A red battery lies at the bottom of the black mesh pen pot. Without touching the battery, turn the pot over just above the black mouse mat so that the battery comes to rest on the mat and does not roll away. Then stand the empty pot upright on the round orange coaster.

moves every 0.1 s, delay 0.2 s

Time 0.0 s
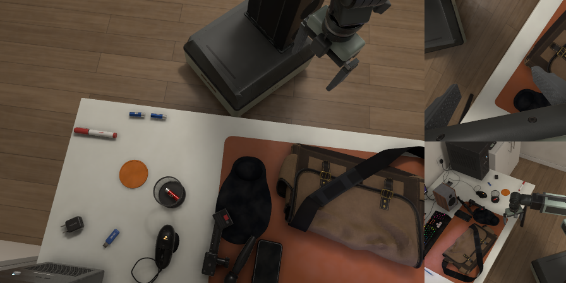C574 R560665345499600500560500420110e557598370

hold
R504500497499500498500
R509500492497500495500
R518498483493501490500
R529494473489502484500
R537487463486504478500
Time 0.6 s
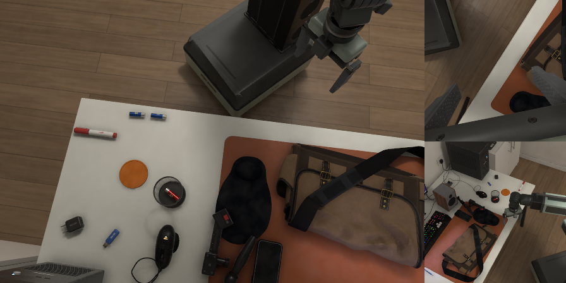C574 R563665343504600497560495420110e557598370

R541479456483506475500
R539469451482508473500
R533461451482510472500
R524454451482513472500
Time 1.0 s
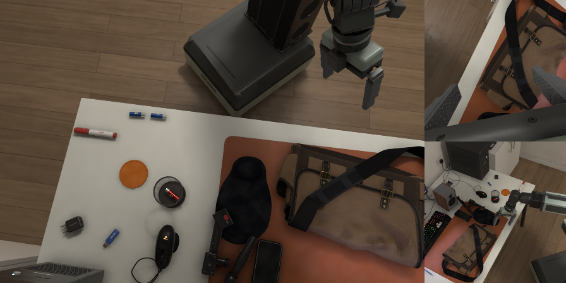C574 R578659327534591475548461421110e554598368

R516449451482514473500
R507445452482516473500
R497442454483518473500
R485442457485519474500
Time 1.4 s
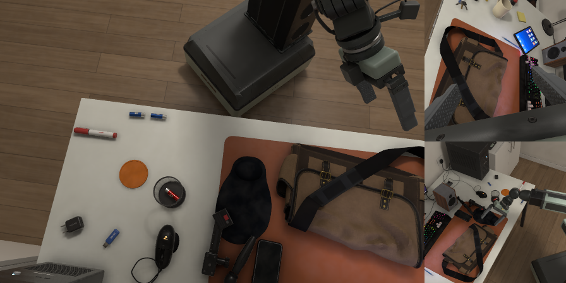C574 R588640306557564448513431429110e549598366

R476442459487520475500
R466445462488522475500
R457449465490523475500
R448456469491524475500
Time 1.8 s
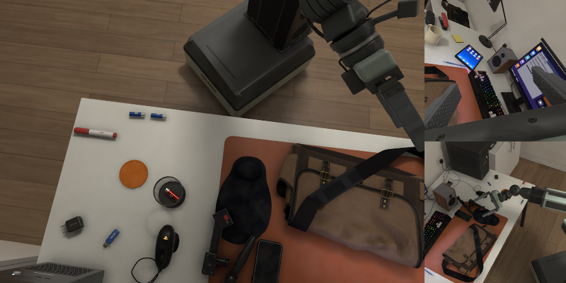C574 R581618288556530423468422446110e544598365

R440462473492525476500
R432471478494526478500
R426480483496527480500
R422489489498528483500
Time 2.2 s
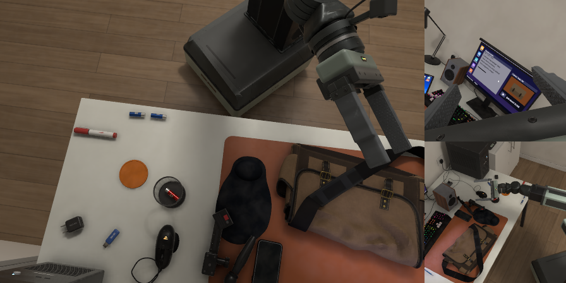C574 R559601276532506405429436472110e539597364

R420497495499529485500
R421504501501529486500
R422512507503528486500
R425520514505528484500
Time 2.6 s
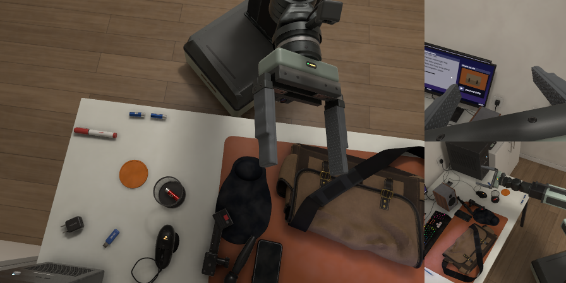C574 R527598272494500400411455506110e534598363

R432527520506527481500
R441535524507525478500
R450541526508523476500
R463542525508520478500
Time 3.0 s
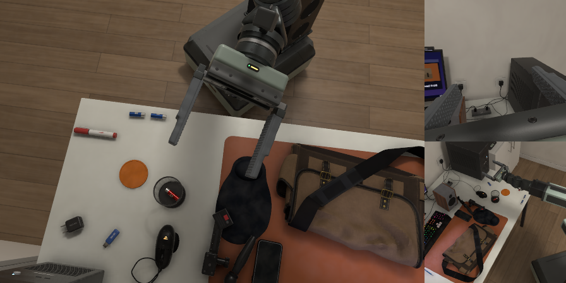C574 R497607278459513410410477538110e528598363

R475538522508516481500
R485530517507511486500
R492520512505507491500
R496512507503504495500
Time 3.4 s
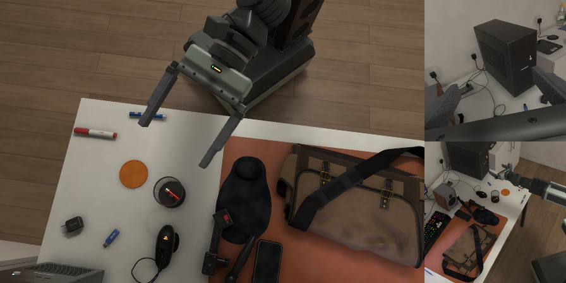C574 R483622287445536425419498558110e524598362

hold
hold
hold
hold
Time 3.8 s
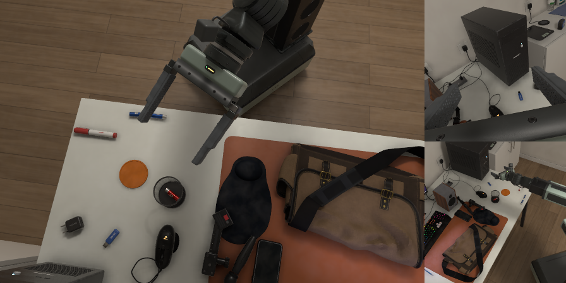C574 R481626290444542429422500562110e523598362

R500501500
R500504500e501504499
R500508500e501509500
R500513500e501513500
R500517500e500517500
R500521500e500520499
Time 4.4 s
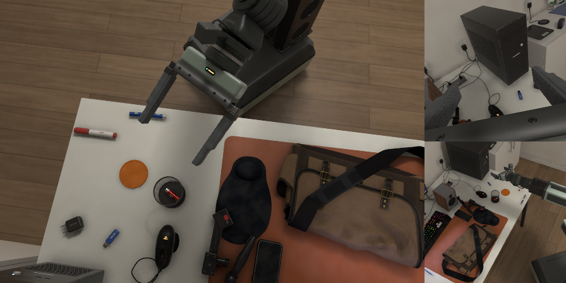C574 R481628290444542429422500562110e523600362

R500524500e500522499
R500527500e500523498
R500529500e499522498
R500528500e499522498
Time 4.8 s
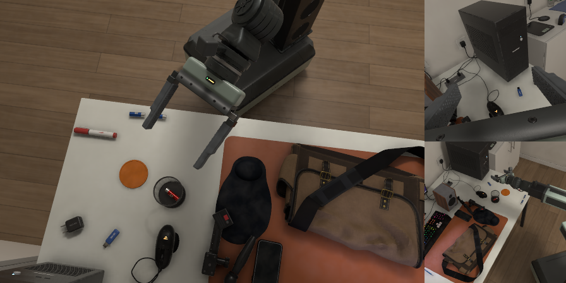C574 R481638290444542429422500562110e523610362

R500525500e500522499
R500526500e500522499
R500525500e500522499
R500525500e500522499
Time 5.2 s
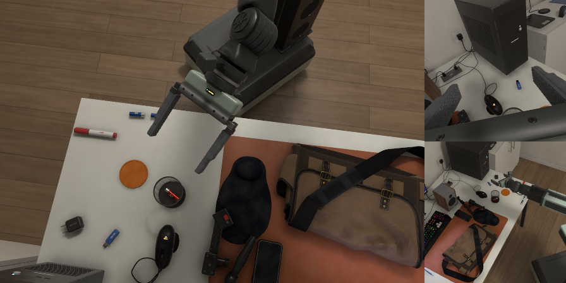C574 R481647290444544429422500562110e523618361

R500525500e500523500
R500525500e500522499
R500525500e500522499
R500525500e500522499
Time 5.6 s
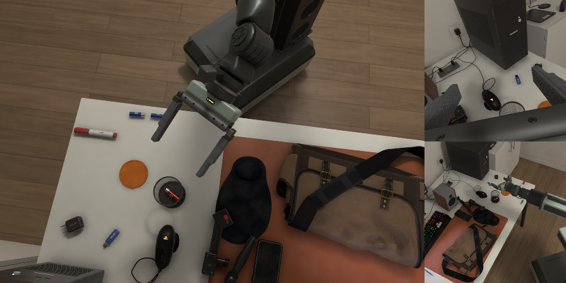C574 R481657289444544429422500562110e523628361

R500525500e500522499
R500525500e500522500
R500525500e500522500
R500525500e500522500
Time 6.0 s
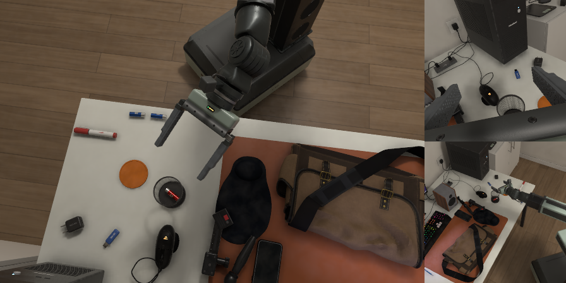C574 R481669289444544429422500562110e523640361

R500526501e500522499
R500525501e500522500
R500525500e500522499
R500524500e500522499
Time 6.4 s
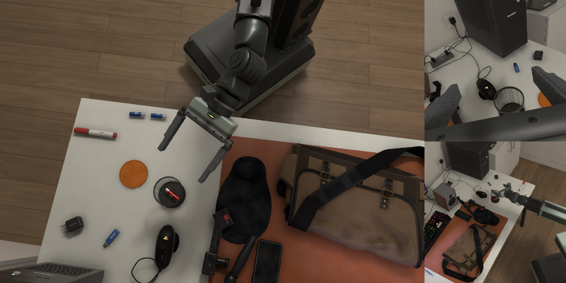C574 R481677290444544430422500562110e523648361

R500525500e500522499
R500525500e500522499
R500526500e500523499
R500524500e500522499
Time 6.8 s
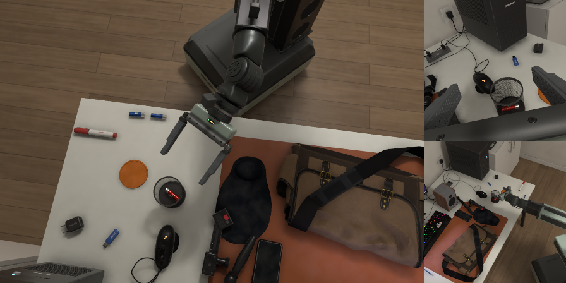C574 R481687290444544429422500562110e523658362

R500522500e501522500
R500518500e501522501
R500513500e501515500
R500508500e501508500
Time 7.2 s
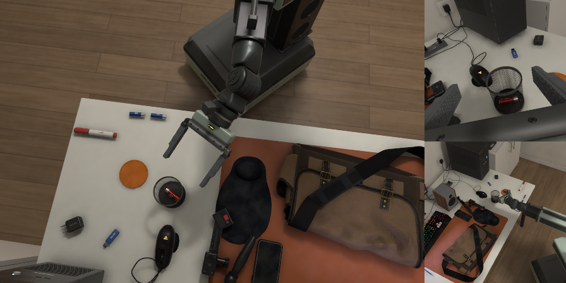C574 R481697290444543429422500562110e523668362

hold
hold
hold
R500501500
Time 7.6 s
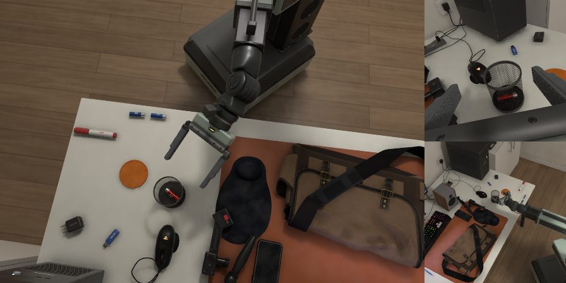C574 R481701290444542429422500562110e523673362

R500506500e500506499
R500514500e500515500
R500522500e500521499
R500527500e500523498
R500530500e499523498
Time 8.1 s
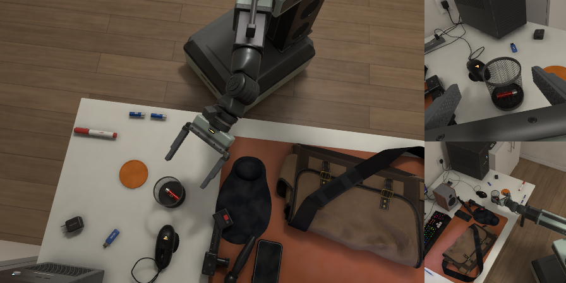C574 R481705290444542429422500562110e523675362

R500528500e499522498
R500525500e500522499
R500525500e500522499
R500525500e500522499
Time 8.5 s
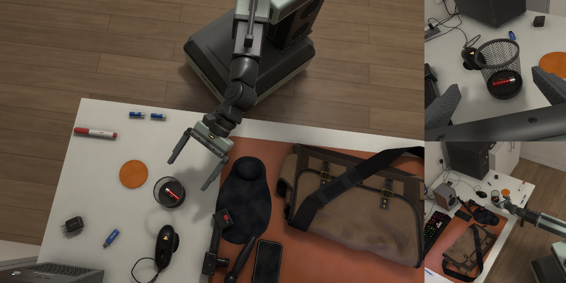C574 R481717290444544429422500562110e523688361

R500524500e500522500
R500520500e501522501
R500512500e501516501
hold
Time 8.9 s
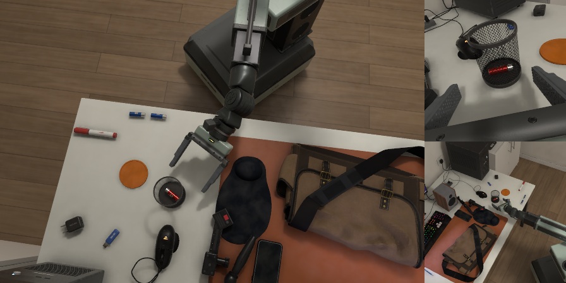C574 R481726290444543429422500562110e523695361

hold
hold
hold
R495500497
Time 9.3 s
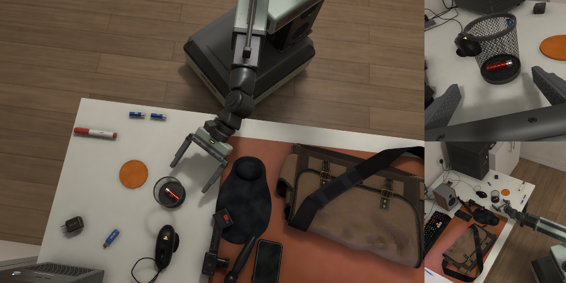C574 R481728290444542429422500562110e523699362

R488501493
R481501487501500500500
R476500482
R477500479
R481500480
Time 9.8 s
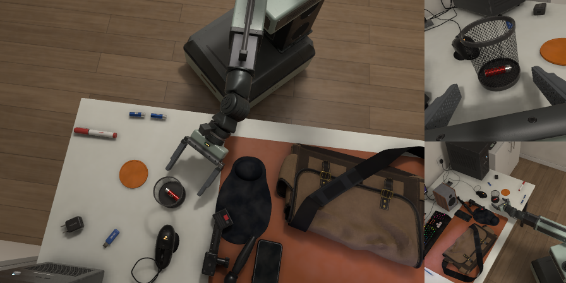C574 R477728287444542429422500562110e519699359

R486499483
R489499486
R492499491
R495499495
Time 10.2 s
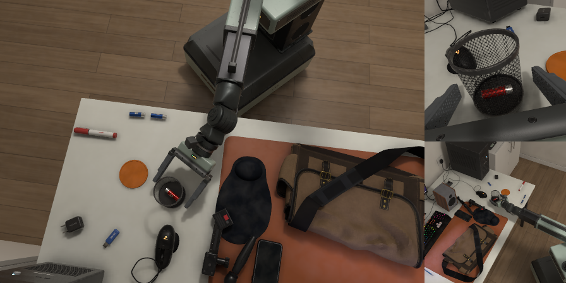C574 R468728278444543429422500562110e512699350

hold
hold
R500500500500501500460
R500500500500501500460
